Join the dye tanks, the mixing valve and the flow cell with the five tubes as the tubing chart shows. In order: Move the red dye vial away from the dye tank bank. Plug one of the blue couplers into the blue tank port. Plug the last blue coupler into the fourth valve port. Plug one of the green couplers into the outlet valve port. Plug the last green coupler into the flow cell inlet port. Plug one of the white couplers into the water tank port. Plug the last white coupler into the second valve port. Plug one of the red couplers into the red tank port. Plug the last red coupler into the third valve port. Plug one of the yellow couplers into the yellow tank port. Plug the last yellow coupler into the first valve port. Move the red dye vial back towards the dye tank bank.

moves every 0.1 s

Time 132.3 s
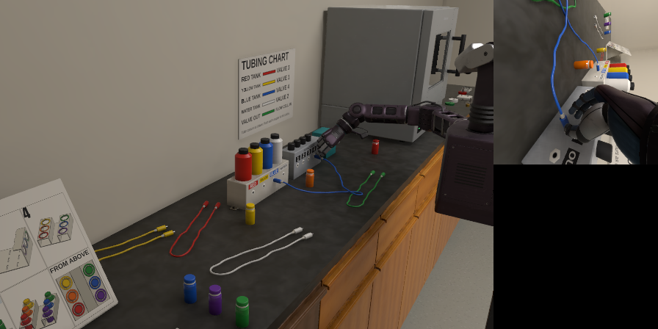C521 R573649673452578541445509417012t513528603i519552605m505553604r492534555l482533549e662606642

R498505500501501502500t499496501i500504500m500504501l500500501
R498507500501501502500r500500501
R498508500
R498507500m500501500
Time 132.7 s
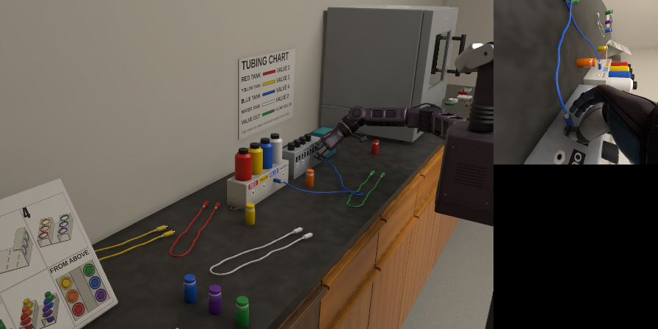C521 R572652673451576542443508418024t512522605i520558605m505558605r492534556l482533550e662608642

R499505499
hold
hold
R500499499
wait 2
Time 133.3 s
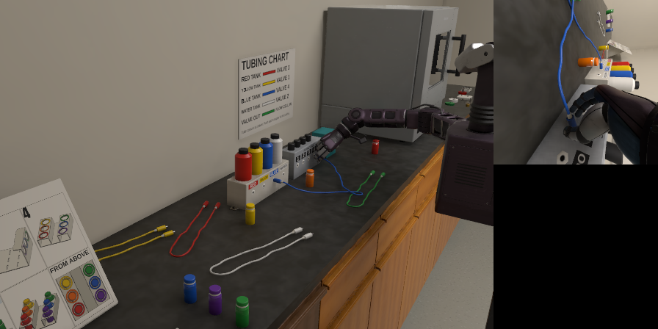C521 R572653673451576542444508418024t512521605i520558605m505558605r492534556l482533550e661608642

hold
Rt500506500i500496500m500495500
R500499499501500500500
Ri500496500m500495500
Rt500505500i500496500m500495500
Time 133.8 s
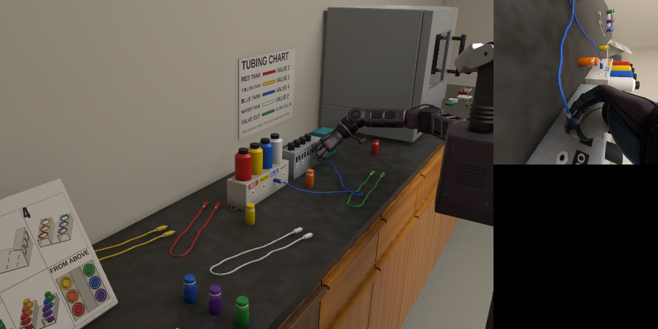C521 R572653674451576542444509418015t512526605i520554605m505553605r492534556l482533550e661608642

R500498499t500505500i500496500m500495500
R499497500t500501500i500496500m500495500
R498498501t500499500m501500500
R497499501t501512496i499495498m500495497r500500499l500500499
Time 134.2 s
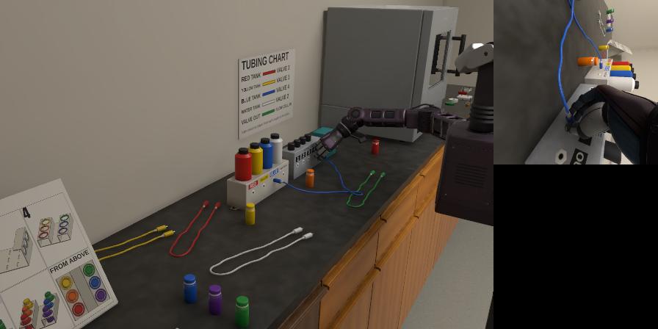C521 R572653674451576542444509418011t512527605i520551606m505550606r492534556l482533550e661608642

R497500501t503524490i498491496m499491495r500500497l501500498
R497500501t504531485i498487494m499487493
R497500501t503528486l501500498
Rt503527487r500500498l501500498
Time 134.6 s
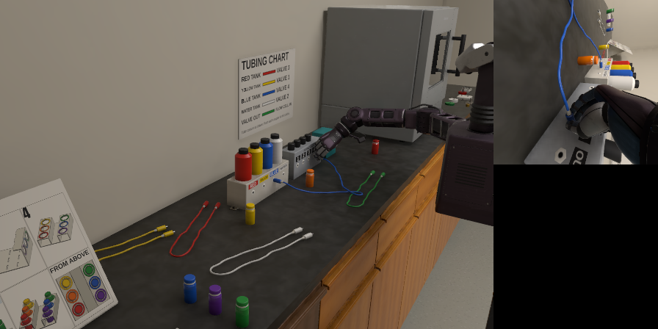C521 R571653674451576542444509418007t513531604i520551605m505549605r492534553l483533548e659609642

Rr500500498
Rr500500498l500500498
hold
Rr500500498l500500498
R496501501
R494501502
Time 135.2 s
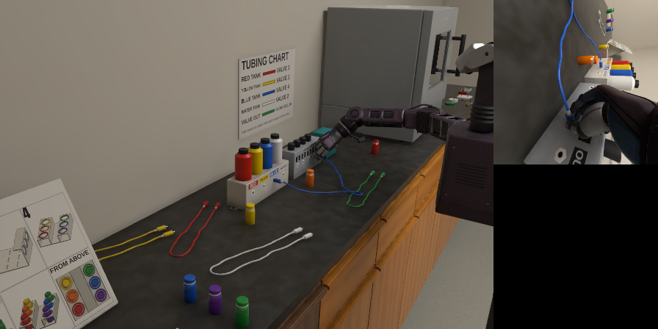C521 R571653674451576542444509418007t513531604i521551605m506549605r492534550l483533545e659609642

R493500503t502526487r500501498l500501499
hold
hold
R495500502
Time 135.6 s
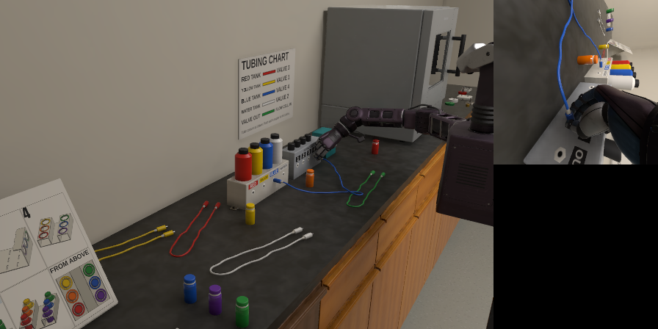C521 R571653675451576542444509418007t515532604i521552605m506550605r492534548l482534544e658609642

R497500500e501497500
R499499498t500525488i497485494m498486493r499501499l500501499e503497501
R501499497e505496501
R502499497
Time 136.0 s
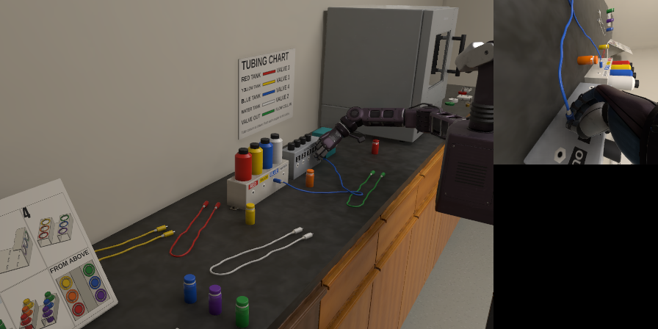C521 R571653674451576542444509418007t513532604i521551605m505550605r491535547l482535543e659608642

R502499497
R502499496
hold
hold
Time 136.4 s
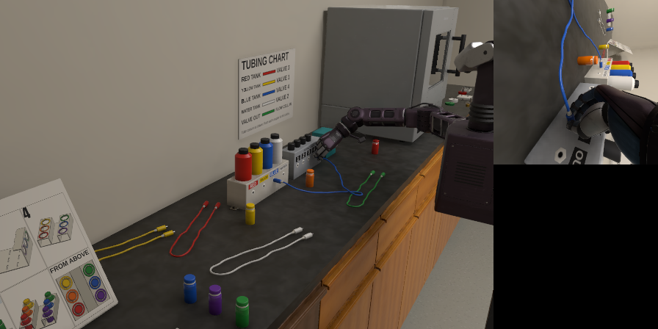C521 R571653674451576543443509418006t512531604i521551605m505549605r491535547l482535543e660607642

hold
R499499499
R497500500
R495500502
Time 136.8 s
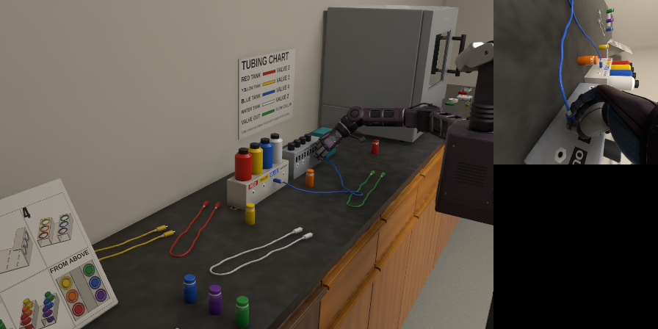C521 R571653674451576542443509418006t512531604i521551605m505549605r491535547l482535543e660607642

R494500503
R494501503
hold
hold
R493501503
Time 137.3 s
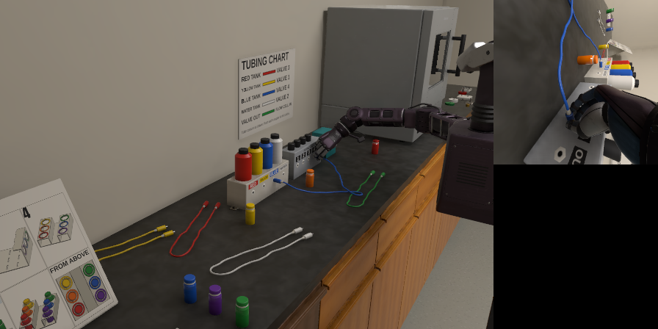C521 R571653675451576542444509418006t513531604i521551605m505549605r491535547l482535543e658608642

R492501504
R490501505
R490502505
R491502504
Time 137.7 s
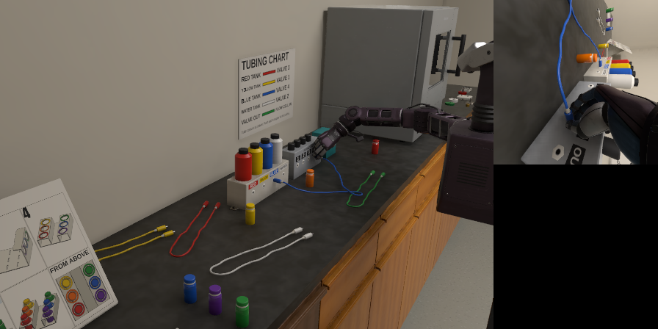C521 R570652675451576542444509418006t514531604i521551605m505549605r491535547l482535543e656608642

Rt503527487i496487495r500501499
R496502501
R498501499
R500501498
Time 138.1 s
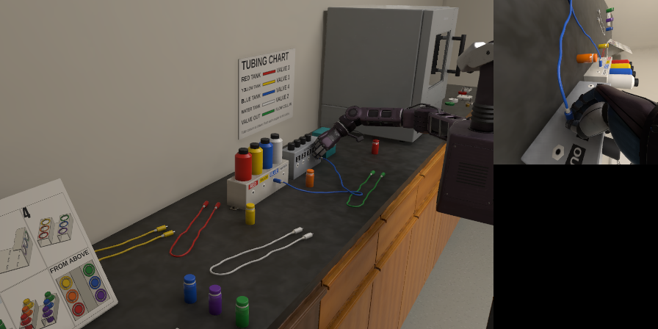C521 R570652675451576542444509418006t514532604i520551605m505549605r491536547l482535543e657608642

R501500497
R502500496
R502500496
hold
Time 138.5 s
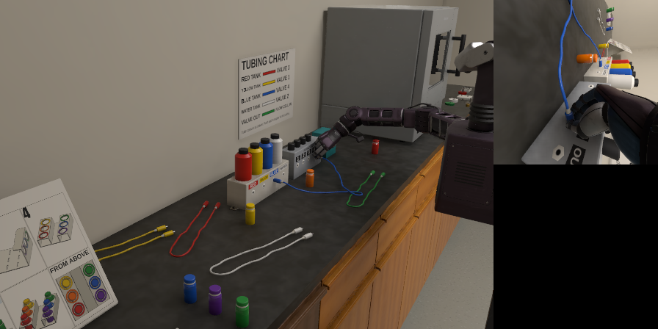C521 R570652675451576543443509418006t513532604i519552605m504549605r491536547l482535543e659608642

hold
Rt502520491i499489496m500490495
Rt501507498i500496499m500496499
Rt500499500i500501500m500501500
Rt500497500i499503500m500504500
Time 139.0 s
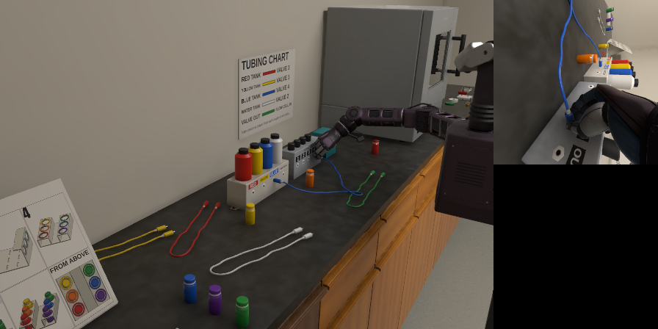C521 R570652675450576542443509418008t513531604i519552605m504549605r491536547l482535543e659608642

Rt501496500i499505500m500506500
Rt501490500i500509500m500509500r500499503l500500502
Ri501504500l500499503
Rt500494500m501504500r500498506l500498505
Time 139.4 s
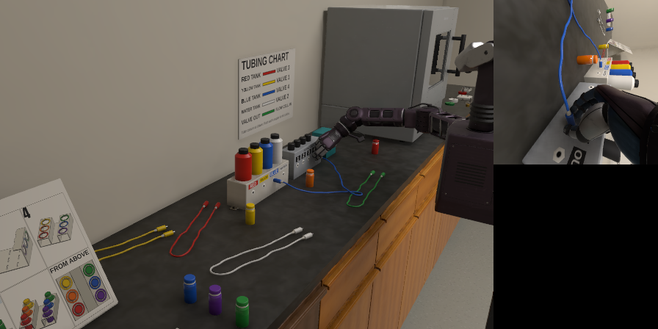C521 R571652675451576542444509418025t513522604i519560605m504557605r492535549l482534545e659608642

Rr500499503
Rl500500503
R501498498r500500502l501500501
R504492496l501500501
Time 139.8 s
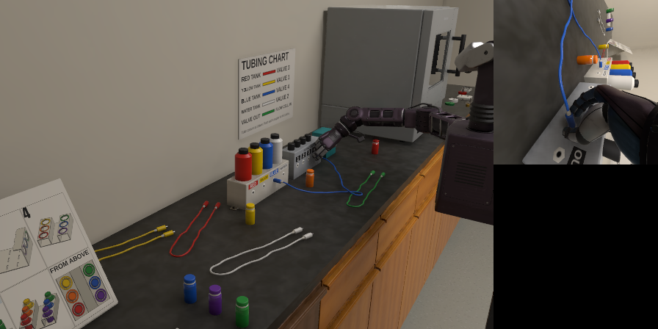C521 R571652674451576542444509418027t513520604i520559605m505559605r492534553l482533549e659608642

R507485494l501500501
R509482493r500500502l500500501
R508483493l500500501
R505489495
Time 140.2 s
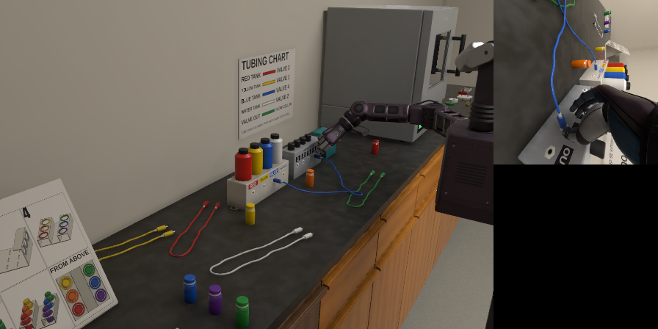C521 R574646672451576542443509418027t513520604i520559605m505559605r492534555l482533550e664605642

R502494497
hold
hold
hold
R498504499t500503500i500499500m500499500
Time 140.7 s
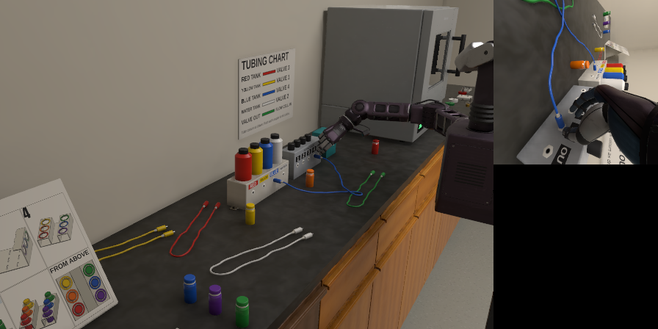C521 R574645672451576542444509418027t513520604i520559605m505559605r492534555l482533550e664605642

R497509500t500510498i500495499m500496499r500500499l500500499
R496513501499500500500t500504500i500498500m500498500r500500501l501500500
R496513501t499498500i500501500m500500501
R496512501i500502501m500502501r500500501l500500501
